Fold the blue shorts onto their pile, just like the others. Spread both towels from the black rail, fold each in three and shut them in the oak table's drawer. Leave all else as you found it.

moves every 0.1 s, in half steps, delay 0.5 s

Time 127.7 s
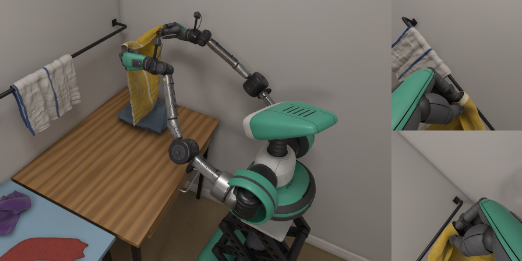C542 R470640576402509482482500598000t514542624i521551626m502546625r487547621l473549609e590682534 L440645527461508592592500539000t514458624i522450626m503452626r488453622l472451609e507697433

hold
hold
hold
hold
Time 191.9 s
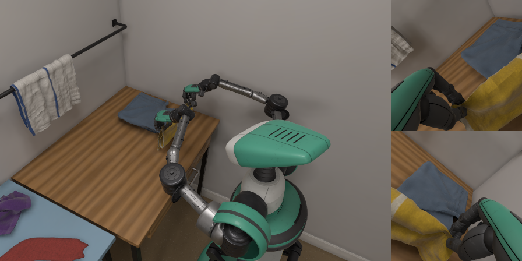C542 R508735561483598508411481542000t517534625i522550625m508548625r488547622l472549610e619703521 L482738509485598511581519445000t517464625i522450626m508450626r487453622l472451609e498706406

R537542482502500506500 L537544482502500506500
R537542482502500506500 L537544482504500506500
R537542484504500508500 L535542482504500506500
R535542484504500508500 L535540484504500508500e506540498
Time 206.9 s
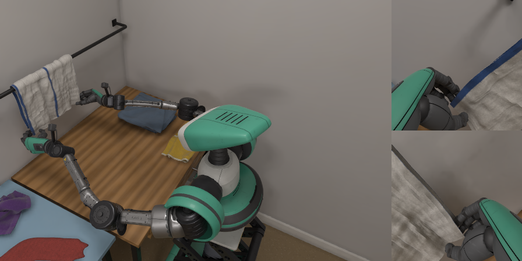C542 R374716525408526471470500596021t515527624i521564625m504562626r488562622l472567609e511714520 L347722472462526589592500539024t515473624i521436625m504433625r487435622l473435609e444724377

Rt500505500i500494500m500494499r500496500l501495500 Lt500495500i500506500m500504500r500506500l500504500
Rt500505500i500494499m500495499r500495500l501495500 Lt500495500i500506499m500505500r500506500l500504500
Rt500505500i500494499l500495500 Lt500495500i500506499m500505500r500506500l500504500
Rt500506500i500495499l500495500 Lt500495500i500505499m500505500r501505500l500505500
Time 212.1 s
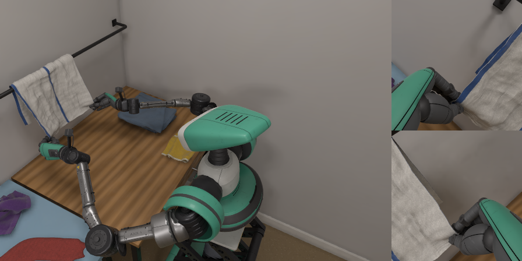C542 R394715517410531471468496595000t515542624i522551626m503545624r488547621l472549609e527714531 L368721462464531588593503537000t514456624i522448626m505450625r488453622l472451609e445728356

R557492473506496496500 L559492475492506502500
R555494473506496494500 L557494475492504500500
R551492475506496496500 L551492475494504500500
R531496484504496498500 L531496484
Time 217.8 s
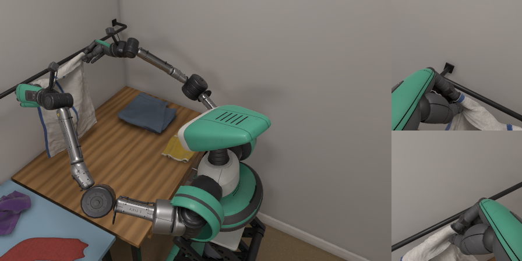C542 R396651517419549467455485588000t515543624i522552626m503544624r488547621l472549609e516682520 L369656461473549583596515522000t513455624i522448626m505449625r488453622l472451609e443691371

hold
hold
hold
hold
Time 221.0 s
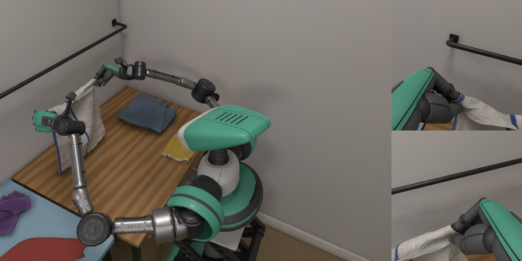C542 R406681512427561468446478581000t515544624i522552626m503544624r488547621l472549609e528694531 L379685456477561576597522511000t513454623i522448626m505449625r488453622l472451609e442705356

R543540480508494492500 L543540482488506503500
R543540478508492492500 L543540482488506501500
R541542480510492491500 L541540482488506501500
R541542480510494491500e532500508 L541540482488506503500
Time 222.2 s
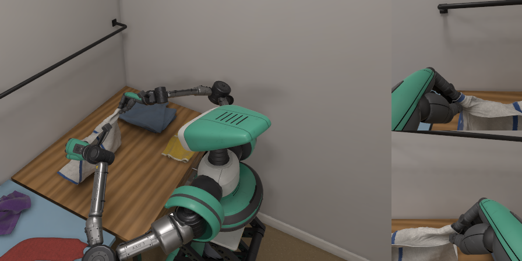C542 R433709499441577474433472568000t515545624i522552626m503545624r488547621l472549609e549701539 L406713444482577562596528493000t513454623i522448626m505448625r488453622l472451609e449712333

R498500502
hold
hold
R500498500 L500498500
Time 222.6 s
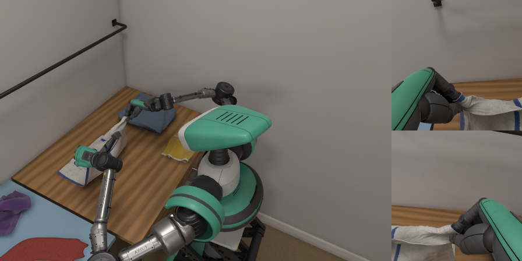C542 R440716496446580476429472565000t515545624i522552626m503545624r488547621l472549609e554702540 L412719441483580558595529488000t513454623i522448626m505448625r488453622l472451609e452713328

R498498500 L498498500 B498500500
R494500502 L494498502 B497500500
R494498502 L494498502 B496500500
R492498504 L492498504 B495500500
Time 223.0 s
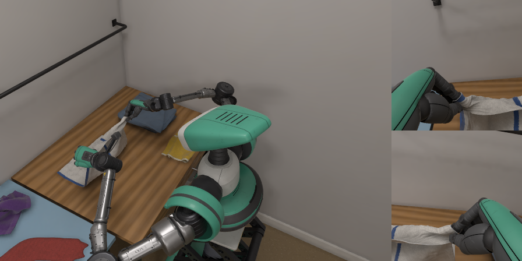C542 R439716497446580475429472565000t515545624i522552626m503545624r488547621l472549609e554702540 L412719441484580557595528488000t513454623i522448626m505448625r488453622l472451609e452713328

R490500507 L488500507 B493500500
R488500507 L486500507 B492500500
R486500507 L486498505 B492500500
R484498507 L484498507 B491500501
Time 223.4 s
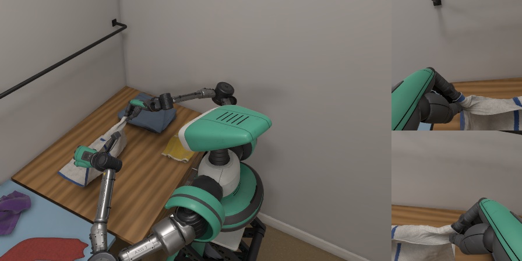C542 R439716497446580475429472565000t515545624i522552626m503545624r488547621l472549609e554702540 L412719441484580557595528488000t513454623i522448626m505448625r488453622l472451609e453713328

R480500509 L480500509 B489500501
R480500509 L480500509 B488500500
R481498511502500500500 L480498509 B487500500
R479498511 L479498511 B487500500
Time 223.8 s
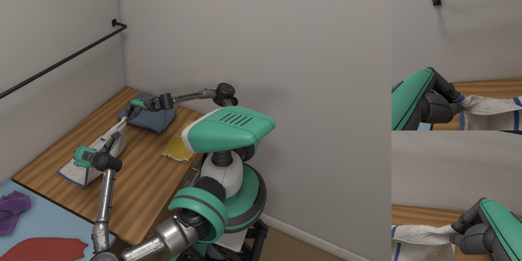C542 R439716497446580475429472565000t515545624i522552626m503545624r488547621l472549609e555703538 L412719441484580557595528488000t513454623i522448626m505448625r488453622l472451609e454714329

R477500511 L475498511e491494517 B486500500
R475500513e486494497 L473498512 B485500500
R473500514 L473498512 B484500501
R475496513 L475498511 B484500501
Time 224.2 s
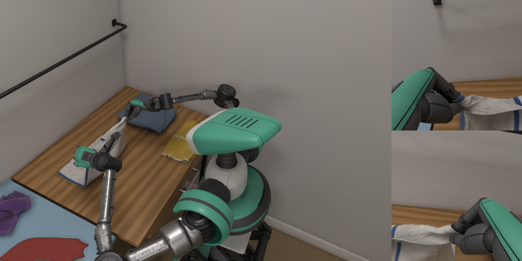C542 R439716496446580475429472565000t515545624i522552626m503545624r488547621l472549609e556703536 L412719441484580557595528488000t513454623i522448626m505448625r488453622l472451609e457714329

R473500512 L473500514 B484500501
R471500514 L471500514 B484500500
R471500516 L469498514 B483500500
R471500516 L471498514 B483500500
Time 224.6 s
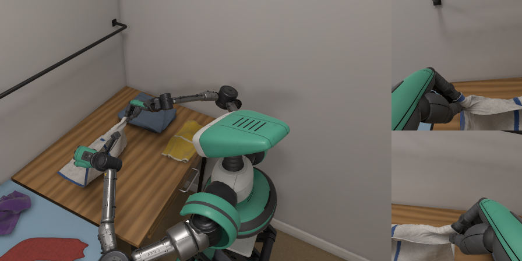C542 R439716497446581476429472565000t515545624i522552626m503545624r488547621l472549609e558703533 L412719441484580557595528488000t513454623i522448626m505448625r488453622l472451609e461714330

R473498514 L473498514 B483499501
R473498514 L471498514 B483499501
R471500516 L471500516 B483500500
R471500516 L471500514 B483500500
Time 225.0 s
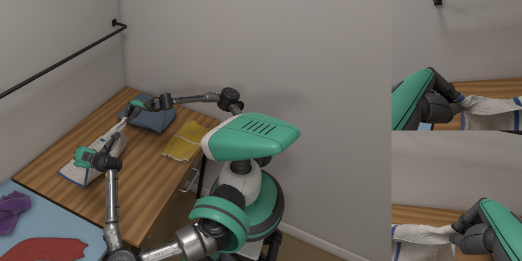C542 R439716496446581476429472565000t515545624i522552626m503545624r488547621l472549609e560702529 L412719441484580557595528488000t513454623i522448626m505448625r488453622l472451609e466714331

R471498514e484494493 L471500512 B484500500
R473498514 L473498512 B484500501
R475498513 L475498513 B484500501
R475500511 L475498511 B485500501
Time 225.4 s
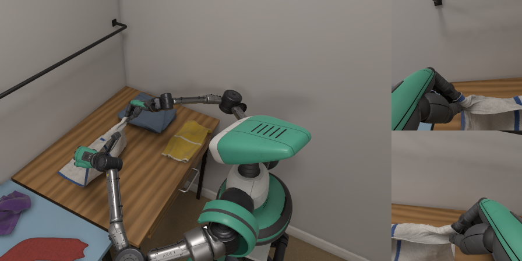C542 R439716496446581475429472564000t515545624i522552626m503545624r488547621l472549609e562703524 L412719441484580557595528488000t513454623i522448626m505448625r488453622l472451609e471714333

R477498511 L477498511 B486500500
R477500511 L477498511 B487500500
R479502511 L477500511 B487500500
R481500511 L478498509e495490516 B488500500
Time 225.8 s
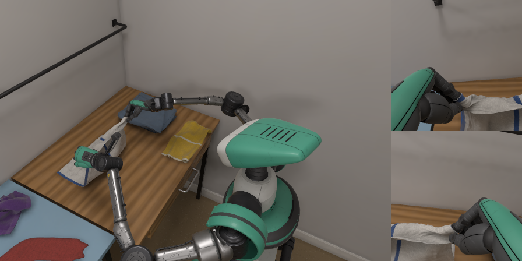C542 R439716496446581475429472564000t515545624i522552626m503545624r488547621l472549609e564702519 L413719440484580557595528488000t513454623i522448626m505448625r488453622l472451609e476714335

R482500509 L482500507 B489500500
R484498509 L484498507 B490500500
R484498507 L484498507 B491500500
R486500507 L486500507 B493500501
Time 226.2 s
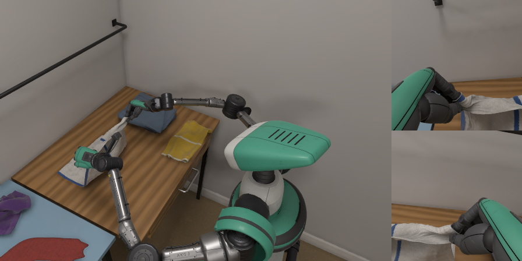C542 R439716496446581476429472564000t515545624i522552626m503545624r488547621l472549609e565702515 L413719440484580557595528488000t513454623i522448626m505448625r488453622l472451609e481714336

R490500507e492492494 L488500505 B494500501
R490500503 L490500505 B495500500
R492498502 L494500502 B496500500
L496500500 B497500500
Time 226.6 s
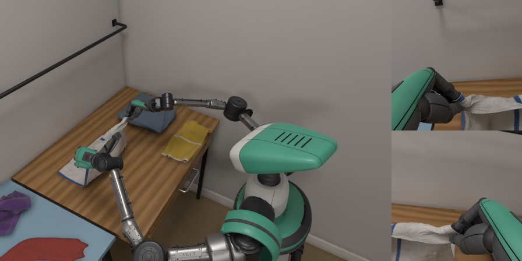C542 R440716496446581476429472564000t515545624i522552626m503545624r488547621l472549609e566703511 L413719440484580557595528488000t513454623i522448626m505448625r488453622l472451609e484713338

R498498502
hold
hold
hold
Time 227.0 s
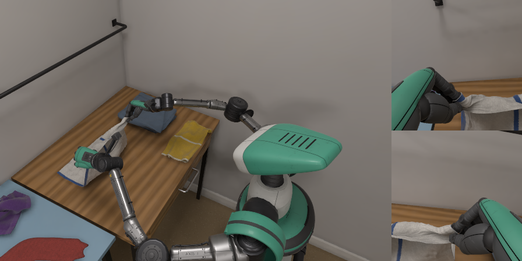C542 R439716495446581475429472564000t515545624i522552626m503545624r488547621l472549609e567702508 L413719440483580558595528488000t513454623i522448626m505448625r488453622l472451609e487712339

hold
hold
hold
R518518493506496496500 L518516493492504502500
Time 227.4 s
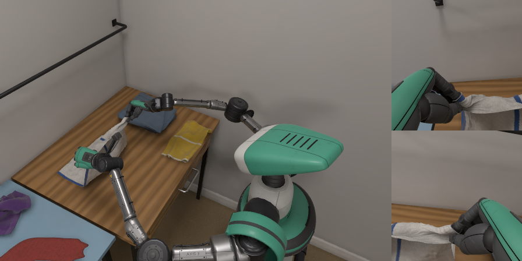C542 R439716495446581476429472564000t515545624i522552626m503545624r488547621l472549609e567702508 L413719440483580557595528488000t513454623i522448626m505448625r488453622l472451609e488712339

R533536484512494491500 L533534488486508503500
R541544482513492489500 L539542486484510503500
R541544482511490489500 L541540486484510503500
R541544482511490489500 L541542486482510503500
R541542482513492489500i496477489 L539542486482510503500
R541542480513492489500 L539540484482508503500
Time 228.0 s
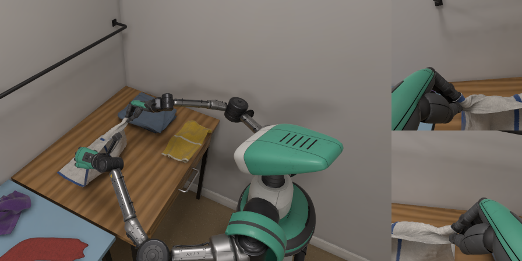C542 R441717495447582476428472563000t515545624i522552626m503545624r488547621l472549609e568702508 L414721439483581556595529487000t513454623i522448626m505448625r488453622l472451609e488712338

R541544478511492489500e519500509 L541542482484508503500
R541542480511490489500 L541542482484510503500e507502474
R541540480513490489500 L543544484484510503500e507500476
R541542478513492487500 L543542484484508503500
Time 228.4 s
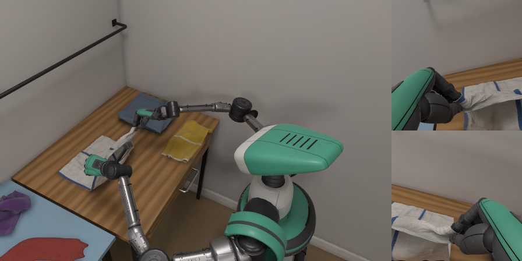C542 R450727491454587481422471556000t515545624i522552626m503546624r488547621l472549609e573704512 L423730436485587547593529477000t513453623i522448626m505448626r488453622l472451609e489715332

R541544478511492487500 L541544482482508503500
R541544480511490489500 L541544482482508503500
R541542480513490489500 L541542482484508503500
R541538480512492491500 L543538484486508503500
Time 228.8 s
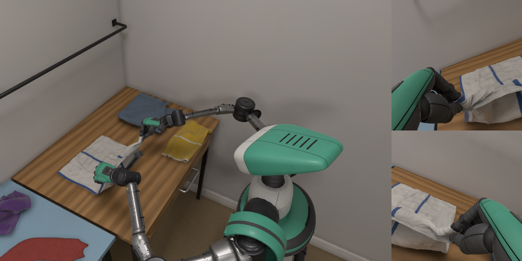C542 R458737487462592488417472548000t516545624i523552626m503546624r488547621l472549609e578705514 L432739432485592537590528467000t513453623i522448626m505448626r488453622l472451609e490717326

R541536478510494491500 L543538482488506503500
R543536480510494491500 L543536482488506503500
R541534480510494491500 L541536482488506503500
R541534478510492491500e510500503 L541536482486506503500
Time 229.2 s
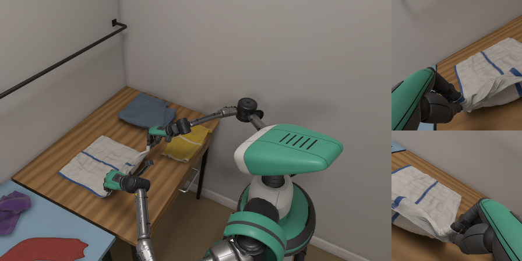C542 R467746483470595494412474540000t516545623i523552626m503546624r488547621l472549609e582707515 L441749428485595526587526459000t513453623i522448626m505447626r488453622l472451609e492718322

R541534478510494491500 L541536482488506503500
R543530480506496498500 L543532482494504502500e509502481
R543524480504498502500 L543524480498502502500
R543522480502500504500 L543520480502502504500
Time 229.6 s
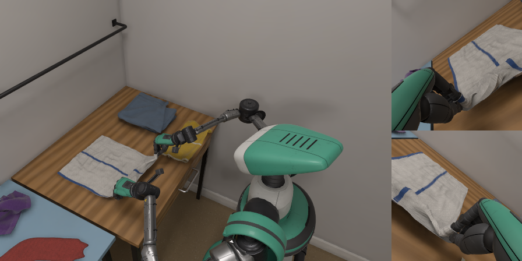C542 R476755479475597501409476534000t516546623i523552626m503546624r488547621l472549609e585709516 L450758424484597519584524452000t513453623i522448626m505447626r488453622l472451609e494720318

R543522482502500504500 L541522480502500504500
R535518484502500504500 L535520484502500504500
R527512488502500506500 L529514486502500504500
R525510489502500506500 L523510487502500506500
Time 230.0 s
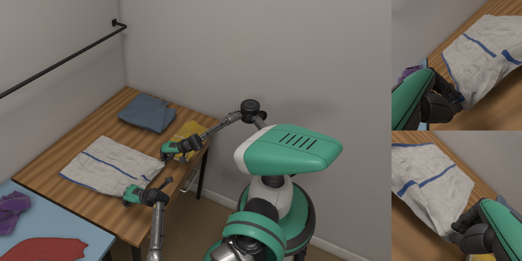C542 R485762474479598506407478529000t516546623i523553626m503546624r488547621l472549609e588710517 L459765419482598512582522447000t513453623i522448626m505447626r488453622l472451609e496721315

R523508489502500504500 L523508489502500506500
R516504493 L516504493
hold
L500500500500500500500
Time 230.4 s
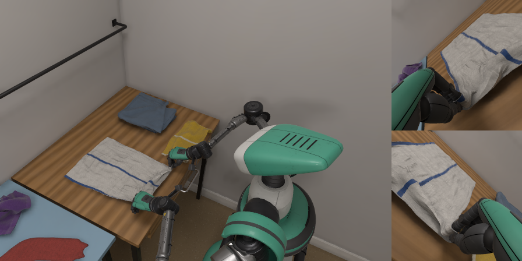C542 R494767470476597507408475529000t516546623i523552626m503546624r488547621l472549609e592713518 L467770415479597514581525447000t513453623i522448626m505447626r488453622l472451609e499723310

hold
hold
R510498495502498502500t504530483i496478490 L510500493t506471484i497522490
R520500491t502517491i497489496m501499498r499508501l498507501 L518500491t504484491i498511495m500502497r499492501l498493502
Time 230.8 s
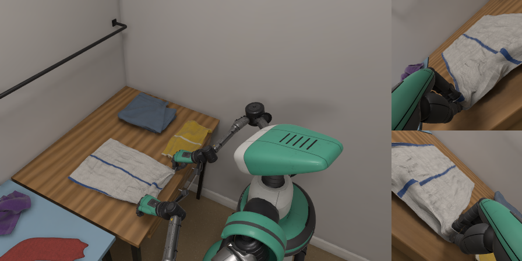C542 R498768468472596508409471529000t516546623i523552626m503546624r488547621l472549609e595715518 L472771413475596516580529448000t513453623i522448626m505447626r488453622l472451609e501724307

R518500493t500491500i500508500m500517502r498517502l497517502 L516498491t502511500i499490500m499487500r499481501l497483502
R512498495t500472501i500524499m501534503r499529501l500529500 L512498493t502529502i499475500m499474502r499470501l500472500
R508496496t499467501i499522499m500530501r500521499 L508498496t504529503i499474499m500480500r501480500
R506496496t499477501i499517499m502515499r502511498 L506496498t501525501i499482499m500486499r501492498
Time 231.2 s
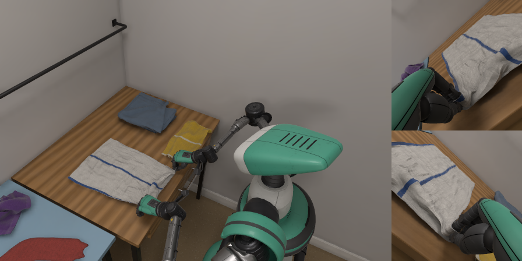C542 R498769468473596508409471529000t516546623i523552626m503546624r488547621l472549609e595715518 L472771413476596516580529448000t513453623i522448626m505447626r488453622l472451609e501725307

R506490496498500498500t500491500i499507499m501505499r501506499l501506499 L506490498500500498500t500511500i500494499m500495499r500495498l502494499
R506482498498500496500t500499500 L506482498498500496500
R504478498m500501500r500503500e500482502 L506478498r500496500
R502478500500500494500 L502476500498500496500t500499500
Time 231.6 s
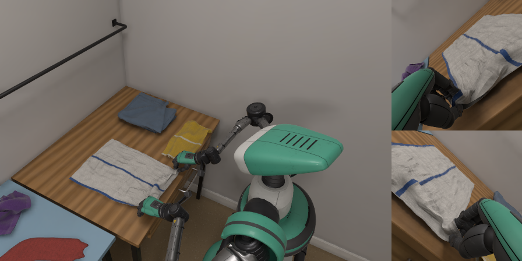C542 R502769467472595509409470528012t516536624i522562627m502563627r486565623l470567611e597715518 L475771412475596516580529448013t514463623i521437626m504434626r487433623l470433611e502724305

R492466502497500490500 L492466504496500492500t500499500
R484452507495500486500 L484452507491500488500e481470517
R480444509493500484500 L480444509491500486500e479468521
R478446507493500484500 L481446511491500486500
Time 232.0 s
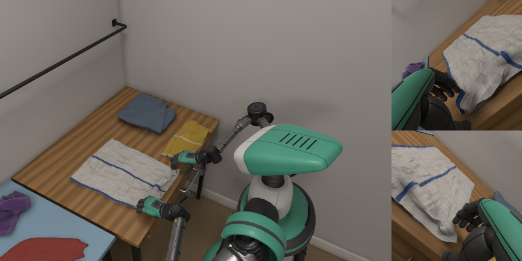C542 R503766466473596508408472528050t515514624i521579625m504580626r487579622l472581609e598714519 L476769411477596515581528448051t515486625i521421625m504421625r487421621l472419609e502724305

R471458512495500488500 L473460514493500488500
R463474516497500490500 L463472518495500490500
R457482520497500490500 L457480520496500492500
R459484518498500492500 L459484520496500494500
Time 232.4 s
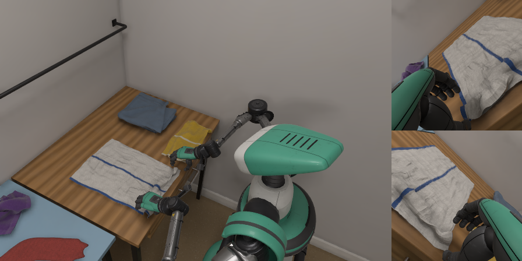C542 R502759467479598507407478528050t515514624i521579625m504580626r487580622l472582609e596709519 L475762411482598512582522447050t515486625i521421625m504421625r488420621l473419609e500720307

R475488511498500496500 L475488511498500496500
hold
hold
hold
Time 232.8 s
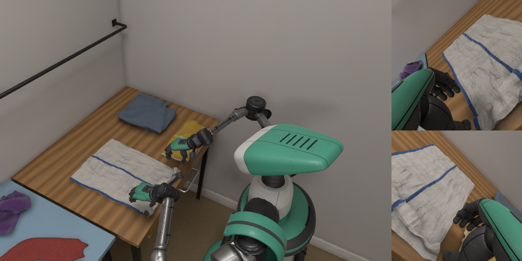C542 R496751469489599503405489529050t515514624i521579625m504580626r487580622l472582609e591705518 L469753414491599506583511446050t515486625i521421625m504421625r488420621l473418609e496716312

hold
hold
R500502502 L498502500
R500502502 L498502500
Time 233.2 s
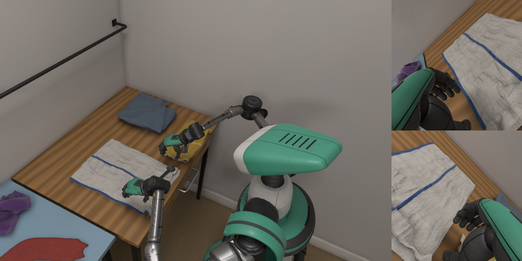C542 R490748472493600502405493529050t515514624i521579625m504580626r487580622l472582609e587704517 L464751417495600504584507446050t515486625i521421625m504421626r488420622l473418609e494715316

hold
hold
R469518512500500498500e478498493 L473516518496500496500
R439534525500502496500e457504486 L448532535494498494500
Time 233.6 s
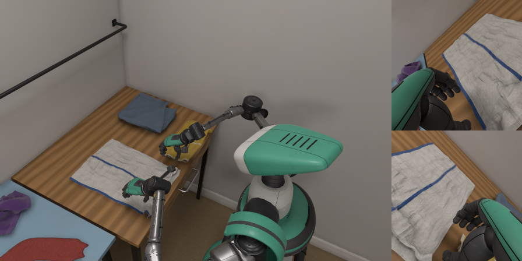C542 R491748472493600502405493529050t515514624i521579625m504580626r487580622l472582609e587704517 L464751417494600504584507446050t515486625i521421625m504421626r488420622l473418609e494715316

R426542532498502494500e451510483 L434542544494498492500
R430544530498502496500 L436542542496498492500
R449540521500502498500 L455540528496498496500
R471538512 L473538516498500498500
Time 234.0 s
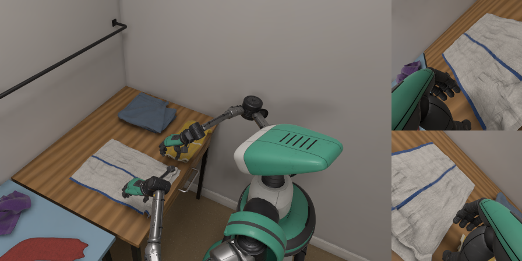C542 R490749472493600502405493529050t515514624i521579625m504580626r487580622l472582609e587704517 L463752417494600504584507446050t515486625i521421625m504421626r488420622l473418609e494715316

R480538507500500500500 L481538511500500498500
R482538507500500498500 L483538511
R486532505 L488532507
R494526502 L496524502500500500500
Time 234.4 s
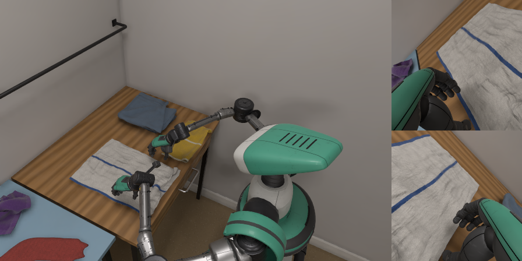C542 R475758478497600501405497530050t515514624i521579625m504580626r487580622l472582609e577706514 L450760426501600499585499447050t515486625i521421625m504421626r488420622l473418609e490718328

R500520500 L500520500e500500502
R502516500 L500518500
R502510500 L500510500
R500504500
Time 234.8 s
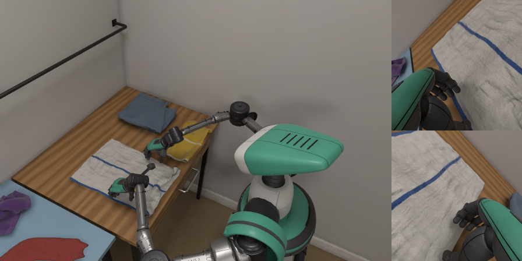C542 R470766480499600501405499531050t515514624i521579625m504580626r487580622l472582609e573710511 L446769428502600499585497447050t515486625i521421625m504421626r488420622l473418609e490721333

hold
hold
hold
hold
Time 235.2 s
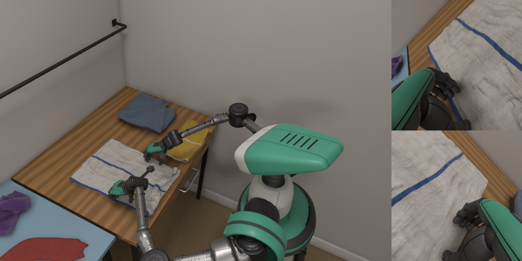C542 R470771480499600501405498531050t515514624i521579625m504580626r487580622l472582609e572712511 L446773428502600499585497447050t515486625i521421625m504421626r488420622l473418609e490722334

L500498500
R502496498 L500496500
hold
L502498500
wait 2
R500500500 L500502498
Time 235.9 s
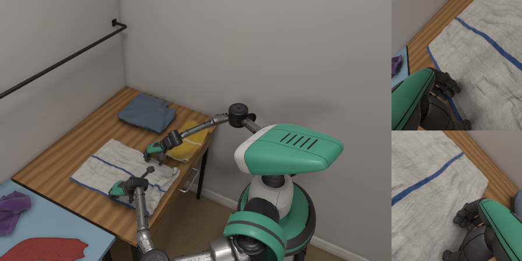C542 R470771480499600501405498531050t515514624i521579625m504580626r487580622l472582609e572712510 L446773428502600499585497447050t515486625i521421625m504421626r488420622l473418609e490722334

R500504500 L500504498
R500506500 L500506500
R500506500 L500506500
R500506500 L502506500
R500506500 L502506500
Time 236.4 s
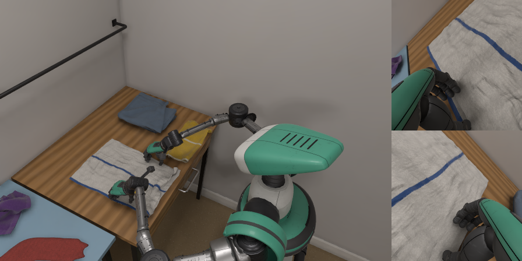C542 R470770480498600501405498531050t515514624i521579625m504580626r487580622l472582609e572712511 L446773428502600499585497447050t515486625i521421625m504421626r488420622l473418609e490722333

R502506500 L500506500
R502506500 L500506500
R500506500 L502506500
R500508500 L502506500
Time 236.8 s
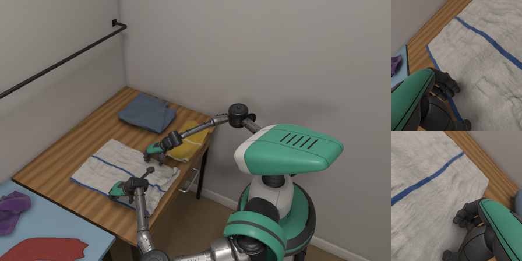C542 R470771480498600501405498531050t515514624i521579625m504580626r487580622l472582609e572712510 L446774428502600499585497447050t515486625i521421625m504421626r488420622l473418609e490723333

hold
L500506500
hold
hold
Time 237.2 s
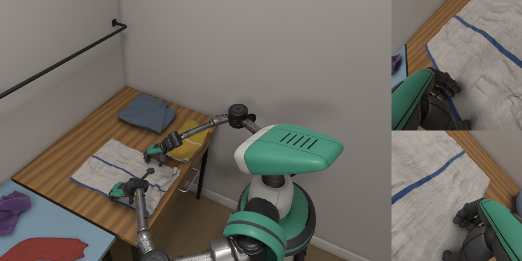C542 R470773480498600501405498531050t515514624i521579625m504580625r487580622l472582609e572713510 L446776428502600499585497447050t515486625i521421625m504421625r488420622l473418609e490723333

Rt500503500i500498500m500497500r500497500l501498500 Lt500497500i500502500m500503500r500503500l500503500
R502508500t500505500i500495500m500495500r500495500l501495500 L500506500t500495500i500505500m500505500r500505500l500505500
Rr500495500 L500508500500500500500t500495500r500505500
R502508500500500500500t500505500i500495500m500495500r500495500l500496500 Lt500495499i500505500m500504500r500505500l500505500
Rt500505500i500496500m500495500r500495500l500496500 Li500505500m500504500r500505500l500505500
Ri500496500m500495500r500495500l500496500 L500508498500500500500t500496500m500504500r500505500l500505500
